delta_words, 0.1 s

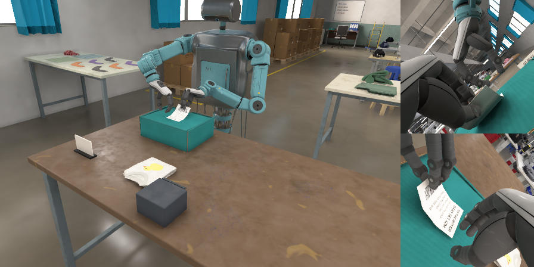R -161 445 1250, -3 100 -5, 83 0 -56, 27, tips 15 26 124, 21 68 125, 4 68 126. L -71 449 1300, -39 67 -63, 42 74 53, 0, tips 16 -36 124, 21 -49 125, 4 -47 125. Base. Camera 1395, 1 42 91, 100 -3 0

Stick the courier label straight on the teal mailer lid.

R right 0 open 1t500500500i500500500 L left 7 down 4 near 8 tipnear 1t500495498i499503499m500502499 B500500500
